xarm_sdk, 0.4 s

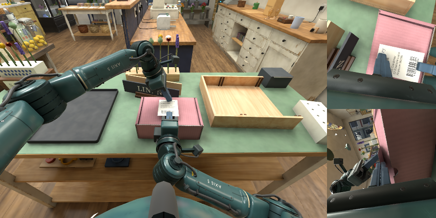R 465 -20 101, 99 -4 -13, -13 1 -99, 0. L 566 -21 102, 1 -43 -90, -100 2 -2, 0. Base. Head 0 42. Camera 113 0 456, 74 0 -67, 0 -100 0
right.set_servo_cartesian([465.1, -20.1, 101.0, -97.7, 0.4, -92.3])
right.set_gripper_position(1)
left.set_servo_cartesian([566.4, -21.1, 102.2, -178.6, -25.3, -91.8])
left.set_gripper_position(0)
base.move(0.0, 0.0, 0.0)
head.move(0.1, 42.4)

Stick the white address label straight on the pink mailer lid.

right.set_servo_cartesian([465.4, -20.0, 101.2, -97.7, 0.5, -92.3])
right.set_gripper_position(0)
left.set_servo_cartesian([566.9, -21.2, 96.0, -178.6, -25.3, -91.8])
base.move(0.0, -0.2, 0.0)
head.move(0.2, 42.3)
